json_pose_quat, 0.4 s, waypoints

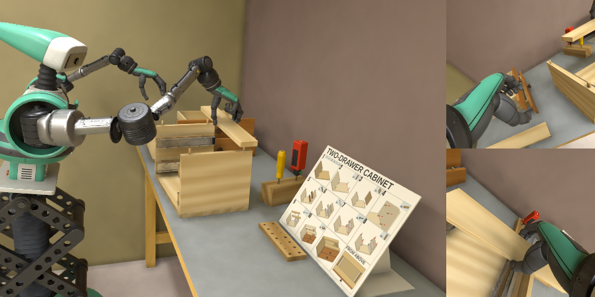R 646 -124 297, -1 0 -100, 100 10 -1, 55, tips 16 13 124, 24 82 125, 5 82 125, -10 43 56, -22 42 51. L 458 298 312, 26 -17 -95, -97 -1 -26, 56, tips 15 -11 124, 21 -83 125, 4 -82 125, -13 -83 122, -27 -85 109. Base. Camera 203 -1506 646, 29 91 -30, 96 -29 5
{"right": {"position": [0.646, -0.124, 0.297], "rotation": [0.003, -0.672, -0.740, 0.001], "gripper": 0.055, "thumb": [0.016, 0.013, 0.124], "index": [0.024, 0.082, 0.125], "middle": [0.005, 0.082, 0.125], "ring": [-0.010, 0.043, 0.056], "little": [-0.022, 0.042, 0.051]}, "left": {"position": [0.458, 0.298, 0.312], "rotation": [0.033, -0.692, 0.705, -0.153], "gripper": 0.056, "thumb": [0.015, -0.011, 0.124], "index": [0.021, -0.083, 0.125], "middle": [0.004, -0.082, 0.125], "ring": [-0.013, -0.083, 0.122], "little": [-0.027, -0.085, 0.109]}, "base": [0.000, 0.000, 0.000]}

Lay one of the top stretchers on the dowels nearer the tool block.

{"right": {"position": [0.665, -0.044, 0.293], "rotation": [0.002, -0.677, -0.736, 0.003], "gripper": 0.040, "thumb": [0.017, 0.034, 0.121], "index": [0.023, 0.072, 0.124], "middle": [0.006, 0.072, 0.123], "little": [-0.021, 0.042, 0.051]}, "left": {"position": [0.457, 0.298, 0.312], "thumb": [0.015, -0.012, 0.124], "index": [0.021, -0.083, 0.126], "ring": [-0.012, -0.084, 0.122]}}
